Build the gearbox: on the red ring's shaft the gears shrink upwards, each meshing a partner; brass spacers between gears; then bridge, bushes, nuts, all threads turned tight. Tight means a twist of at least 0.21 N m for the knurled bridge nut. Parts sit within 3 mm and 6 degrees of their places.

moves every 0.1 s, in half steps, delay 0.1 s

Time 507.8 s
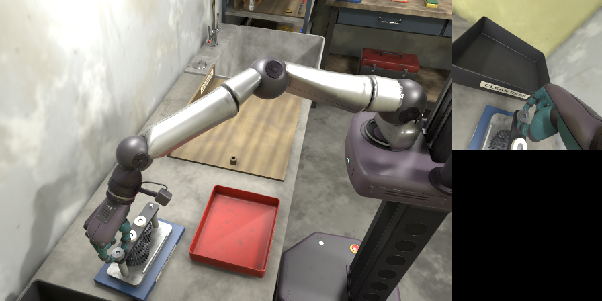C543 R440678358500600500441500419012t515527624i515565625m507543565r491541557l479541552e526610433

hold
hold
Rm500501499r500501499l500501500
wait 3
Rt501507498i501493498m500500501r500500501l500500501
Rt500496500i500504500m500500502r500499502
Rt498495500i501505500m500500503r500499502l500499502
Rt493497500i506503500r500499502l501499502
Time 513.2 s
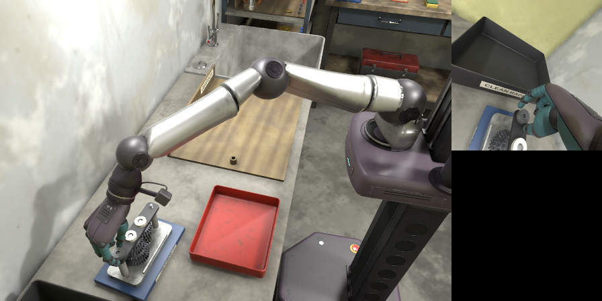C543 R440678358500600500441500419007t498531624i532561625m507545570r490542562l478541556e526610433

Rt510512499i493488497
Rt511507500i494492498
hold
Rt512507499i494492497
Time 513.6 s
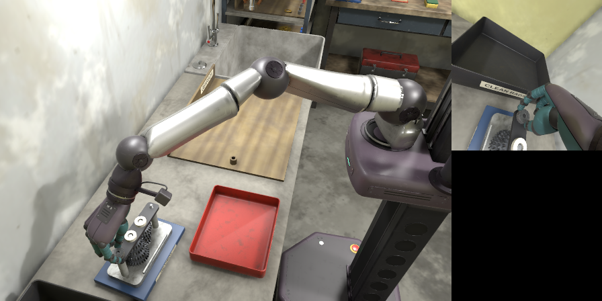C543 R440678358500600500441500419004t501533625i529558626m507545570r490542562l478541556e526610433

Rt512508498i493492496
Rt513509497i493492496
Rt513510497i493491496
Rt512512496i494490496
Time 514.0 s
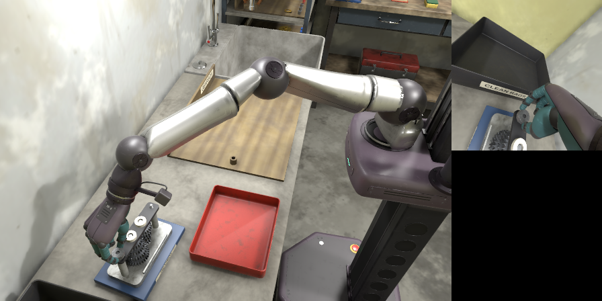C543 R440678358500600500441500419010t507529625i522563626m507545570r490542562l478541556e526610433

Rt511513496
Rt509514496
Rt504499500i498501500
Rt502496500i498504500
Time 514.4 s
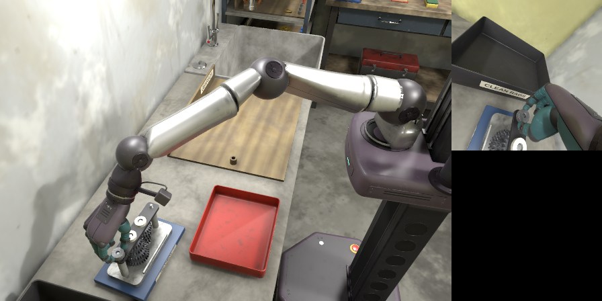C543 R440678358500600500441500419013t515527625i516565625m507545570r490542562l478541556e526610433

Rt501496500i499504500
Rt495498500i505503500
Rt487501500i511499500
Rt483506500i515494500
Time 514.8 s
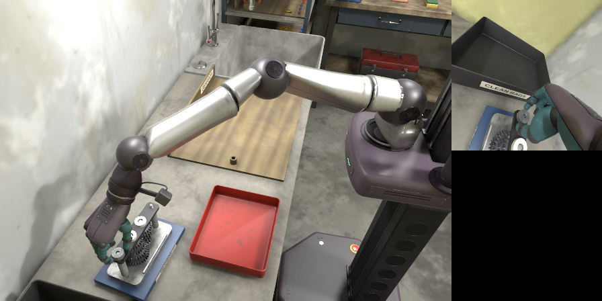C543 R440678358500600500441500419019t513523625i518569626m507545570r490542562l478541556e526610433

Rt486508500i513492500
Rt496509499i505491499
Rt505511499i497489498
Rt510513499i492488497
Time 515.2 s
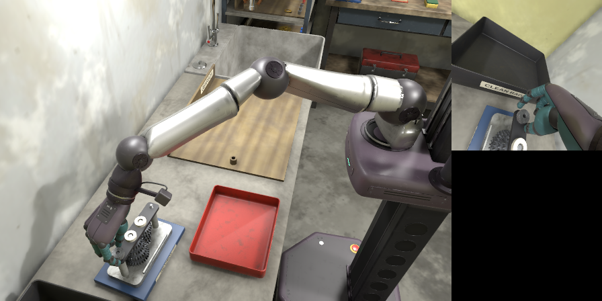C543 R440678358500600500441500419005t499532625i532559625m507545570r490542562l478541556e526610433

Rt511508500
Ri494492497
Rt511507499
Rt512508498i494492496
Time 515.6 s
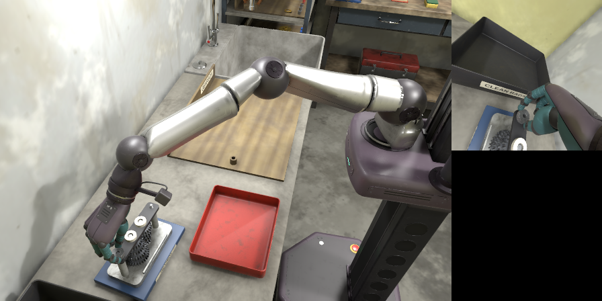C543 R440678358500600500441500419005t502532625i528559626m507545570r490542562l478541556e526610433

Rt512509497i493492496
Rt513509497i493491496
Rt512511496i493490496
Rt512512496i495489496
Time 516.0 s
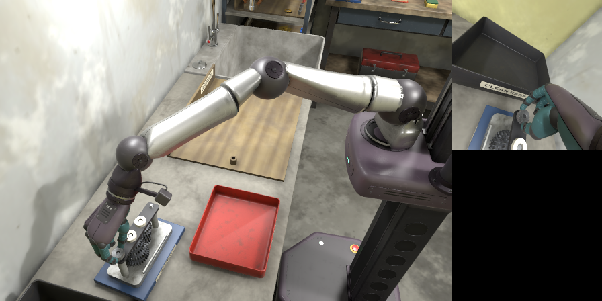C543 R440678358500600500441500419011t508528625i521563626m507545570r490542562l478541556e526610433

hold
Rt504500500i497501500
Rt502497500i498504500
Rt502496500i499505500
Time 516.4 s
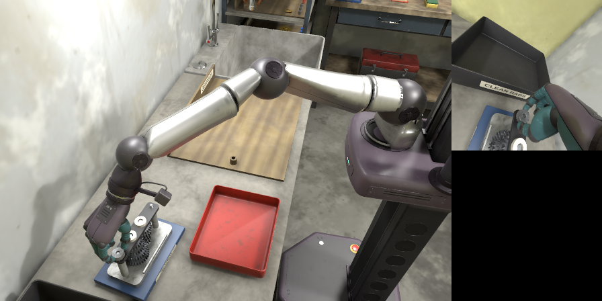C543 R440678358500600500441500419015t515526625i515566626m507545570r490542562l478541556e526610433

Rt498497500i502503500
Rt491500500i509500500
Rt484504500i514496500
Rt484508500i514492500
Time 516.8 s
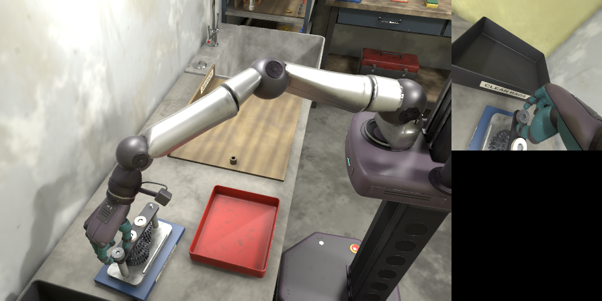C543 R440678358500600500441500419019t510523625i521568626m507545570r490542562l478541556e526610433

Rt491509500i508492500
Rt502511499i500490498
Rt509513499i494488497
Rt510512498i493488496
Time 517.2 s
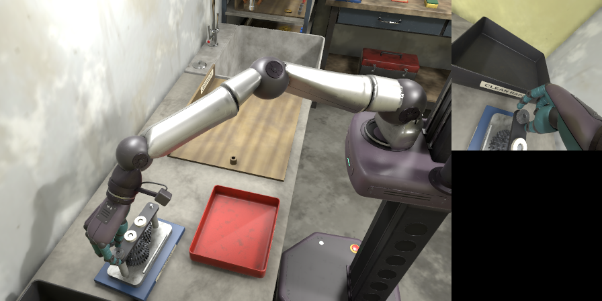C543 R440678358500600500441500419003t499534625i531558625m507545570r490542562l478541556e526610433

Rt511507500i494492498
Rt511507499i494492497
Rt512507499i493492497
Rt512508498i493492496
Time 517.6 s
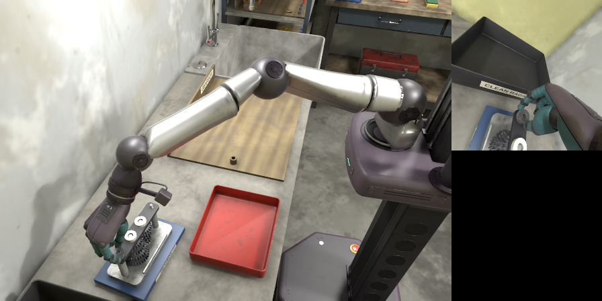C543 R440678358500600500441500419005t502532625i528559626m507545570r490542562l478541556e526610433

Rt513509497i493491496
Rt513511497i493490496
Rt512512496i494489496
Rt510513496
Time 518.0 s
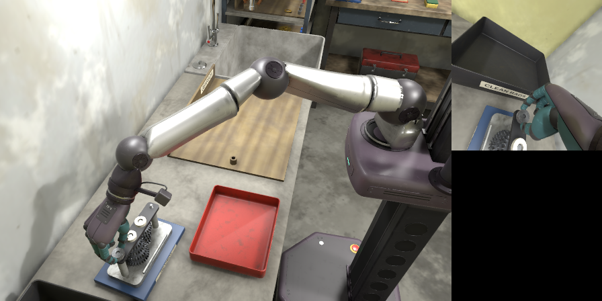C543 R440678358500600500441500419012t510527625i519563626m507545570r490542562l478541556e526610433

Rt508514496
Rt503499500i499502500
Rt502496500i499505500
Rt500496500
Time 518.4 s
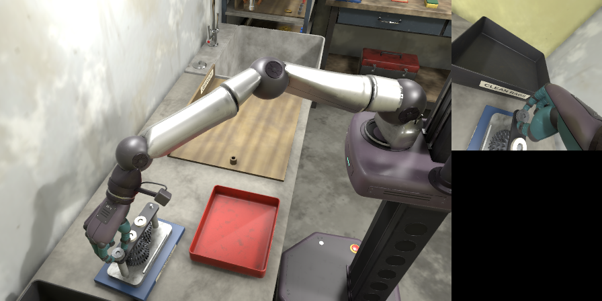C543 R440678358500600500441500419015t516526625i516566626m507545570r490542562l478541556e526610433

Rt493498500i505502500
Rt486502500i512498500
Rt483507500i515494500
Rt488509499i511492499
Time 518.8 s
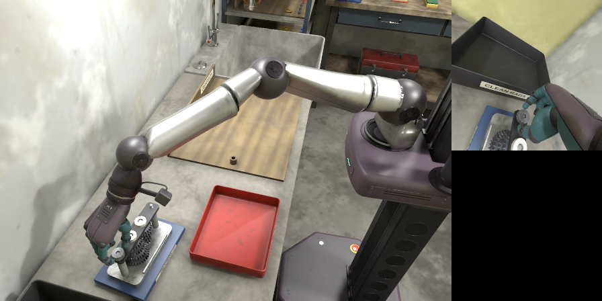C543 R440678358500600500441500419017t506524625i524567626m507545570r490542562l478541556e526610433

Rt497510499i503491499
Rt506511499i496489498
Rt510512499i493488497
Rt511507500i494491498
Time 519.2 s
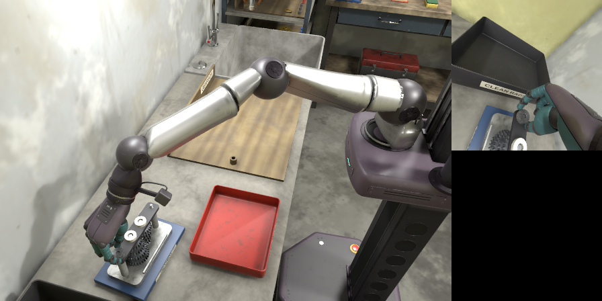C543 R440678358500600500441500419002t500534624i530558625m507545570r490542562l478541556e526610433

Rt511507500i494492497
Rt512507499
Rt512508498i494492496
Rt513508497i493492496
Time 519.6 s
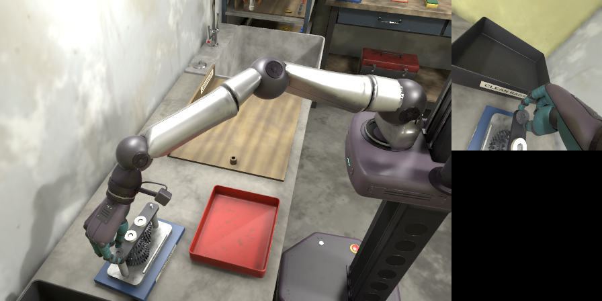C543 R440678358500600500441500419006t503532625i527560626m507545570r490542562l478541556e526610433

Rt513509497i492491496
Rt513511497i493490496
Rt511513496i495489496
Rt509514496
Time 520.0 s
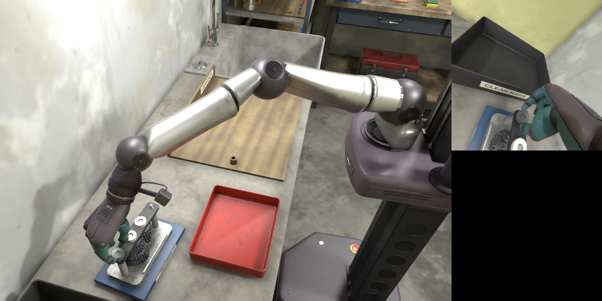C543 R440678358500600500441500419013t511527625i517564626m507545570r490542562l478541556e526610433

Rt504499500i499501500
Rt502496500i499504500
Rt501496500i499504500
Rt496497500i503503500
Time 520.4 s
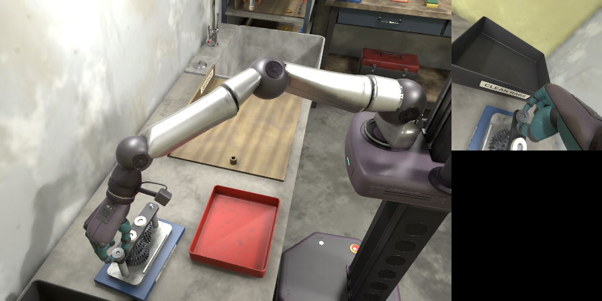C543 R440678358500600500441500419017t516524625i515567625m507545570r490542562l478541556e526610433

Rt489501500i510500500
Rt484505500i515495500
Rt485508500i514492500
Rt493509499i506491499
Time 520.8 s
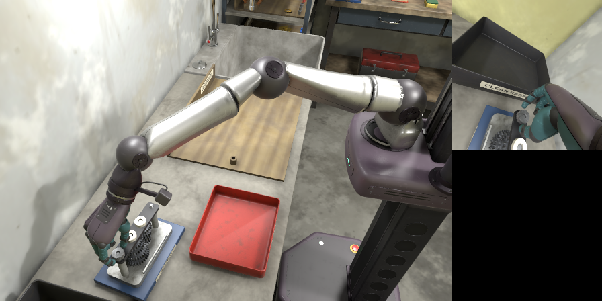C543 R440678358500600500441500419015t502526625i528566626m507545570r490542562l478541556e526610433

Rt503511499i498490498
Rt510513499i493488497
Rt512508500
Ri495492498
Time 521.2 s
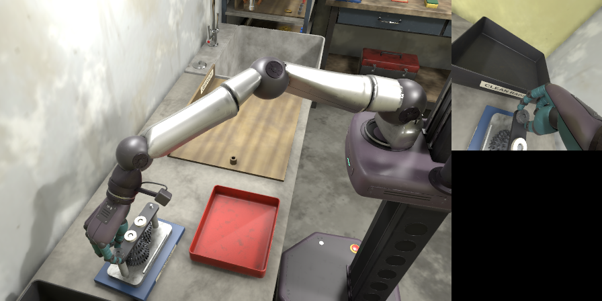C543 R440678358500600500441500419003t500534624i529558625m507545570r490542562l478541556e526610433

Rt511507499i494492497
Rt511507498i493492496
Rt512508498i493492496
Rt513509497i494491496
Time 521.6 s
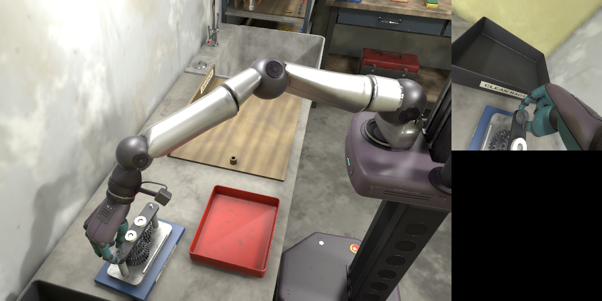C543 R440678358500600500441500419008t504531625i525561626m507545570r490542562l478541556e526610433

Rt513511497i494490497
Rt512512496i494489496
Rt511513496
Rt505500500i497501500
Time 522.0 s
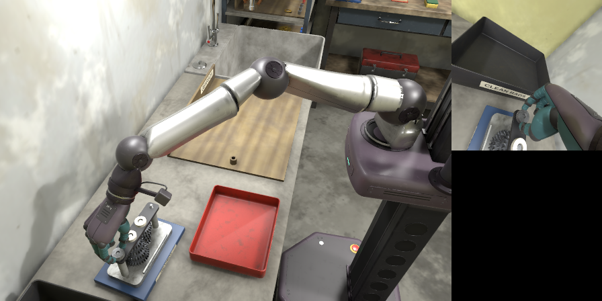C543 R440678358500600500441500419013t513527625i516564626m507545570r490542562l478541556e526610433

Rt503498500i499503500
Rt502496500i500505500
Rt499497500i501503500
Rt491499500i507501500
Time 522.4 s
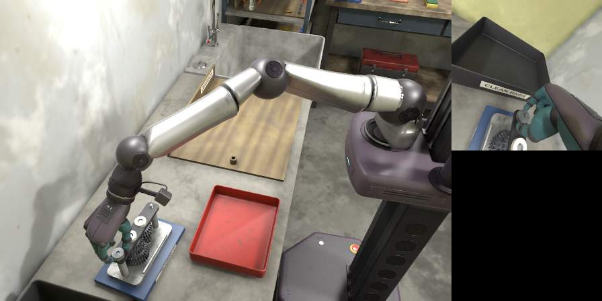C543 R440678358500600500441500419018t516524625i515568626m507545570r490542562l478541556e526610433

Rt485503500i513496500
Rt484508500i515493500
Rt490509499i510492499
Rt499510499i501491499
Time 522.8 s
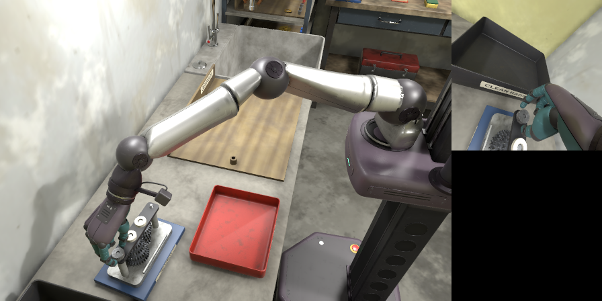C543 R440678358500600500441500419012t499527625i530564626m507545570r490542562l478541556e526610433

Rt508512499i495489498
Rt510512499i492488497
Rt511507500i494491497
Ri494492497
